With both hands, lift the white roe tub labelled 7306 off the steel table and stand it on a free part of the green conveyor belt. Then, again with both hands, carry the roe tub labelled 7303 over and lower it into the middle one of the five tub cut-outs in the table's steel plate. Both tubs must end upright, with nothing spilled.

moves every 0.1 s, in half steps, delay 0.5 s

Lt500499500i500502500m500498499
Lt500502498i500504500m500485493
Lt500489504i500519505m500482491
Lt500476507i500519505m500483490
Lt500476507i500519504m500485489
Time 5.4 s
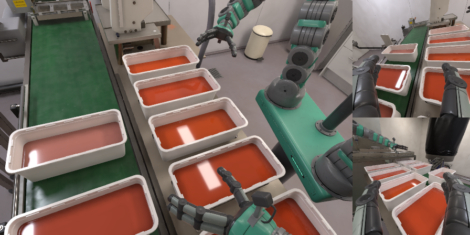C550 R548609434465507407407489534126t500425646i512574647m488574647e621565509 L521604291435529570576529558126t500575645i512426647m488426647e625563256

Lt500476505i500519502m500487490
Lt500475502i500519501
Lt500478501i500519500
Lt500485500i500515499
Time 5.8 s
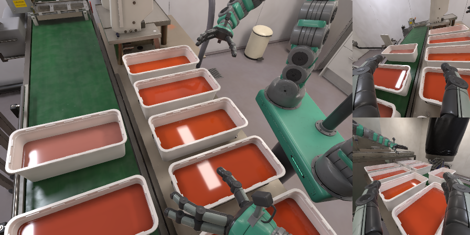C550 R548609433465507407407489534126t500425646i512574647m488574647e621565509 L521604291435530570576529558123t500565649i512441650m488409638e625563256

Lt500490498i500510498
Lt500493498i500507497
Lt500494498i500506498
Lt500493497i500506497
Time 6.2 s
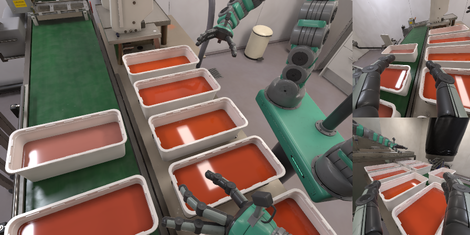C550 R548609433465507407407489534126t500425646i512574647m488574647e621565509 L521604291435530570576529558087t500534654i512463652m488397629e625563256

Rt500501500i500499500m500501499 Lt500492496i500505497
Rt500497498i500497500m500514493 Lt500492496
Rt500511504i500482505m500518491 Lt500493496
Rt500524507i500481505m500517490
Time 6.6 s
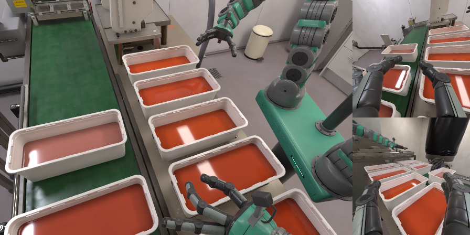C550 R548609433465507407407489534126t500425646i512574647m488574647e621565509 L521604291435530570576529558070t500523652i512475649m488397628e625563255

Rt500524507i500481504m500516489
Rt500524504i500481502m500514489
Rt500525502i500481501
Rt500522501i500481500
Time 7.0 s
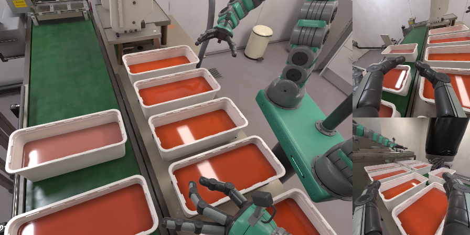C550 R548609433465507407407489534126t500426646i512568648m488585642e621565509 L521604291435530570576529558058t500513647i512480647m488397628e625563255

Rt500517499i500485499
Rt500511498i500490498
Rt500508498i500493498
Rt500507497i500494497
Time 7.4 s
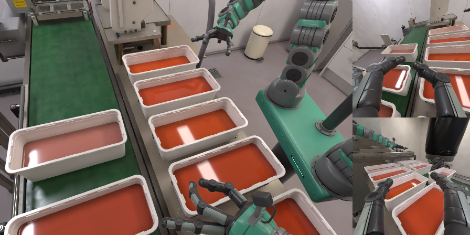C550 R548609433465507407407489534097t500458653i512543652m488602629e621565509 L521604291435530570576529558055t500511646i512480647m488397628e625563255

Rt500507497i500494497
Rt500508496i500494497
R494500498t500508496 L496502502
R486502495502500502500 L490504503498498500500
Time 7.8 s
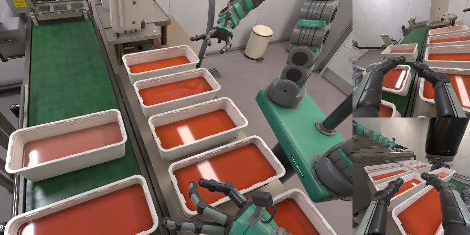C550 R548609433465507407407489534072t500476652i512527651m488603628e621565509 L521604291435530570576529558055t500511646i512480647m488397628e625563255

R471506488506502502500t500503498 L480506507496496498500
R455510479510504503500 L471510512494496498500
R434514470514504505500 L457516518490494497500
R416516463516506507500 L445520521488492497500
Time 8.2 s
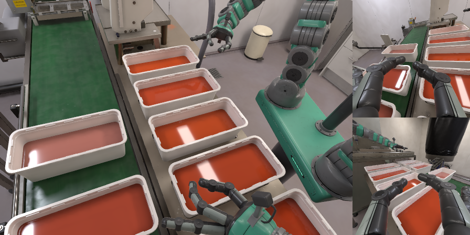C550 R547609433465507407407489534059t500486647i512520647m488603628e620565509 L520604291435530570576529558055t500511646i512480647m488397628e624563256

R404518459518508507500 L439522524488490497500
R400518460520508507500 L437522526488488497500
R401520456520508507500 L435522526486488497500
R395524458520508507500e421492446 L431524528486488497500
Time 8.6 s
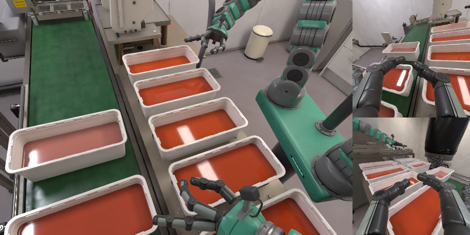C550 R538611429464512407407484534056t500489646i512520647m488604628e612565506 L514606293434534567575530559055t500511646i512480647m488397628e619562259

R498500504500502500500 L510496497502502500500
hold
R498500502 L519490489
hold
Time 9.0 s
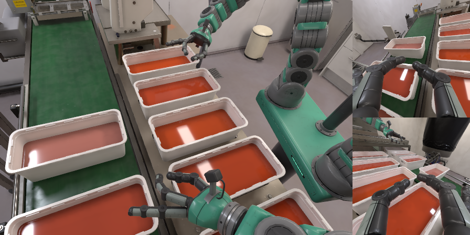C550 R520614420462522410409476533056t500489646i512520647m488604628e596564498 L500612298430542558572534561055t500511646i512480647m488397628e607560266

R500500502
R502500498
R511500483
R524500467 L500500500
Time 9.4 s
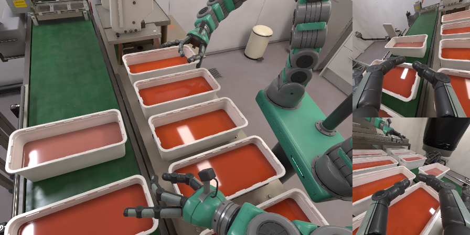C550 R519614420462522410409476533056t500489646i512520647m488604628e596564498 L501611298431541559572533561055t500511646i512480647m488397628e608560265

R537500444
R544500425 L500500502
R541500417
R530502422502498500500 L496502502500498500500
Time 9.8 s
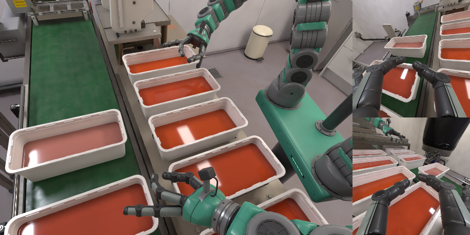C550 R520615419461522410409476533056t500489646i512520647m488604628e597564498 L501611298431541559572533561055t500511646i512480647m488397628e608560265

R505504442504500502500 L488504505498498500500
R480504461506502504500 L478508507496496500500
R452510475510504503500 L467512512492494498500
R429512482514504505500 L457516516490492499500
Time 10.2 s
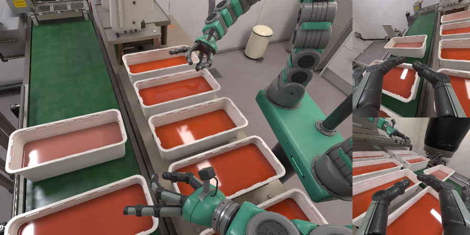C550 R529614404461522410409476534056t500489646i512520647m488604628e602566495 L501611298431541559572533561055t500511646i512480647m488397628e608560265

R409516485516506507500 L449518519490492497500
R401518484516506507500e427484448 L443522523490490497500
R397518484518508507500 L441524523488490497500
R399518482518508507500 L441524525486490497500
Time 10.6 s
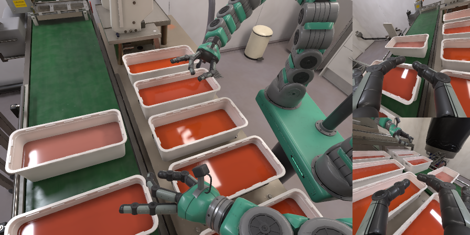C550 R525616394460525412410472533056t500489646i512520647m488604628e596567489 L497613299430544556571534562055t500511646i512480647m488397628e604559268

R399518482517510509500 L443522527488490497500
R397518484517510509500 L443522523488488499500
R397520484519510509500 L441522521486488499500
R395516484519510509500 L441522523488488497500
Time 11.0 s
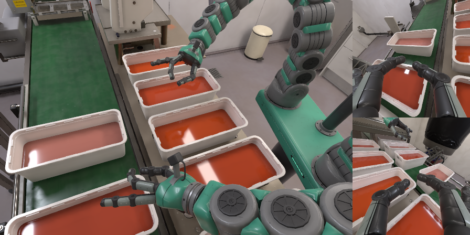C550 R504620391457535417412465531056t500489646i512520647m488604628e580563478 L485617303428550548568538563055t500511646i512480647m488397628e593559276

R397518482519508509500 L439522524488488497500
R399518482517508509500 L441522521486490499500
R397518484517510511500 L443524521486490497500
R399516482519510511500 L443524523488488497500
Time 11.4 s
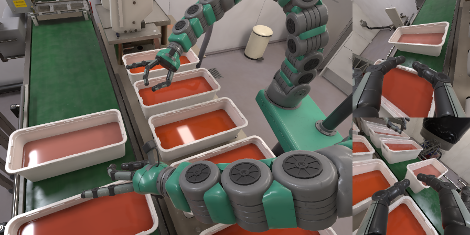C550 R482624387452543423415456529056t500489646i512520647m488604628e565562464 L472622308426555538565542564055t500511646i512480647m488397628e582559287

R399518482519508509500 L441520523488488499500
R399516482517508509500 L441522523488490499500
R399518482517508511500 L441526521488490499500
R399516480517508511500 L441520521488490499500
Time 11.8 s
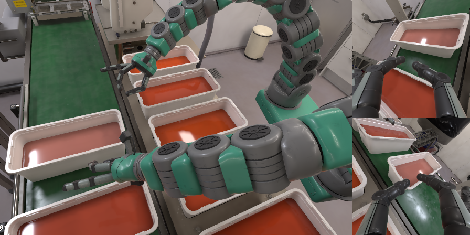C550 R460628383447549431419448526056t500489646i512520647m488604628e551564448 L459627313426561527561547564055t500511646i512480647m488397628e569560300

R401516482517508511500 L443522521488490499500
R407516481515506509500 L445522519488490499500
R421512483513506509500 L455518519490492499500
R435512486511504509500 L463518514492494500500
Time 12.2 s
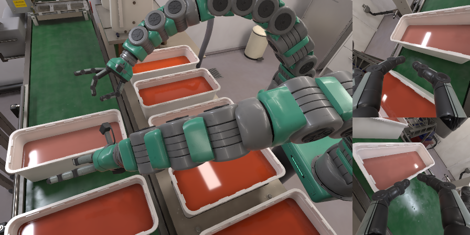C550 R438632380441555441422441522056t500489646i512520647m488604628e537570432 L446632318425564516558551564055t500511646i512480647m488397628e557565313

R453508489506504508500 L473510510496494500500
R469504492 L482506505498496500500
R484504497 L492508502
R494500500500500502500 L498502500
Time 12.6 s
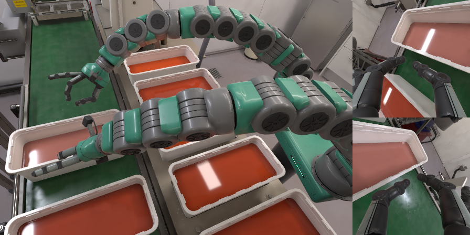C550 R418635376437559450426435517056t500489646i512520647m488604628e524584422 L435636323426567506555555563055t500511646i512480647m488397628e547574322

hold
hold
R498512496 L498510496
R496522494 L496522494
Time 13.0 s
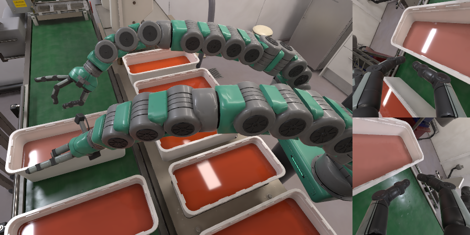C550 R411636375434559453428432516056t500489646i512520647m488604628e519592419 L430638324426568502554556563055t500511646i512480647m488397628e544578324

R494536494 L492534492
R490546495 L488542495
R487550491 L486548499
R489546487 L484546505
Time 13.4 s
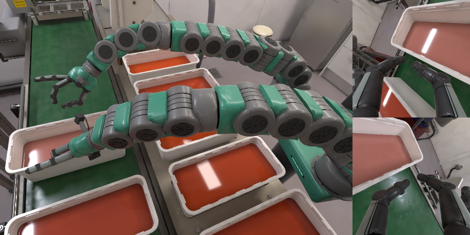C550 R410637374434559453428432516056t500489646i512520647m488604628e519593418 L430638324426567502553556563055t500511646i512480647m488397628e544579324

R493534484 L484540509
R495528484 L487532511
R499522484 L489520511
R501514486 L493512510
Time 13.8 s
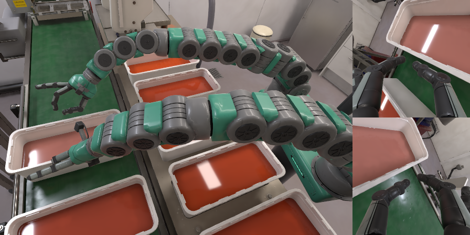C550 R408647373435559453428432515056t500489646i512520647m488604628e516600417 L428647323426568502554556563055t500511646i512480647m488397628e541585323

R503506486 L493508514
R505504484 L493504518i500501500
R507502486 L495502520
R507502484 L495502522t500500499i500502500
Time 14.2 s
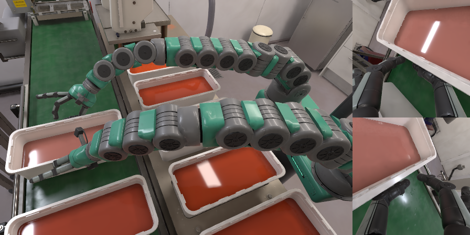C550 R407653369434559453428432516056t500489646i512520647m488604628e515605415 L425654325426568502554556563055t500511646i512480647m488397628e538592323

Ri500498499
L495502520i500504500
Ri500496498
Ri500495498 L495504522
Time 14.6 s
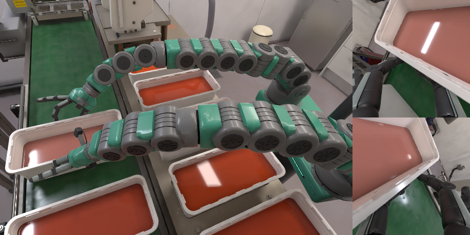C550 R408654368434559453428432516056t500489645i512520647m488604628e515605414 L424655325426567503554556563055t500510646i512480647m488397628e537593323

Rt500500499i500494498 L495502522
R507498484 L495500522
R507494484 L495496522
R507488486 L495490526
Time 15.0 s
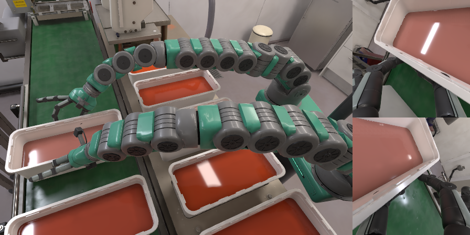C550 R408654368434559452428432515056t500489645i512521646m488604628e515606414 L424655326426567504554556563054t500510644i512480647m488397628e537593323

R507480488 L498484528
R510474493t500499502i500499501 L498480534
R512474499 L500478542
R513480509t500500502 L501480552
R511486517t500501501 L501484560
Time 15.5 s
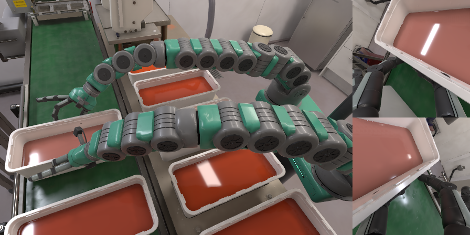C550 R408654368434559453428432515055t500490644i512520646m488604628e515606414 L424654326426567504554556563054t500510644i512480647m488397628e537593323

R512486527t500502499 L502486570498496500500
R514486533502500498500t500502498i500498499 L502488578
R512486541502498498500 L505488586
R513490543 L505486588
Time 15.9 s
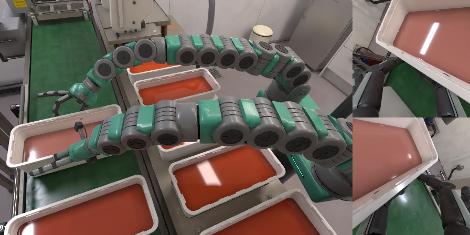C550 R408651373434558453429432516056t500489646i512520647m488604628e516602418 L424652331426567503554556563054t500510645i512481647m488397628e537591327

R514492539 L503484584498496498500
R514492533 L502484578t500501502i500499499
R511494525502500498500 L502486570i500498498
R511494517 L501490560i500497498
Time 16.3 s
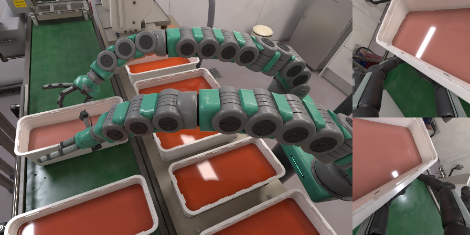C550 R409651384434558452429432515054t500491645i512520647m488604628e516599426 L425653342426567502553556563054t500510644i512481647m488397628e538590336

R508500508502500500500 L499496550t500499501i500498498
R508506500 L499500544498496500500t500499500i500499499
R508506492 L498502534t500498498i500501500
R507502486 L497500526
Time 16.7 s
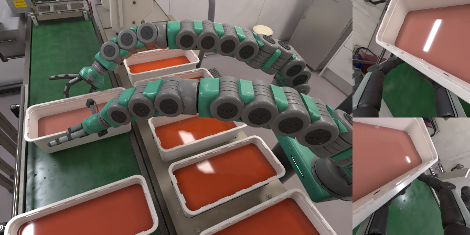C550 R410651397435558451428432514053t500491645i512520647m488604628e517598434 L427653355426567501553556564056t500511646i512480647m488397628e539590344

R507502484 L495500524
R507504484 L495500522
hold
hold
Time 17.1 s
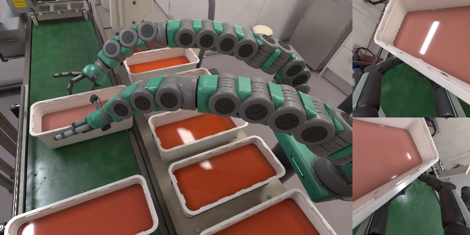C550 R410654401435558451429431513054t500492645i512521647m488604628e517599437 L427655359426567501552557564055t500509646i512478646m488397628e539592348

hold
R500500492 L499498512
R496500498 L502498504
R496502504t500496501i500496499 L504498500t500505502i500504501
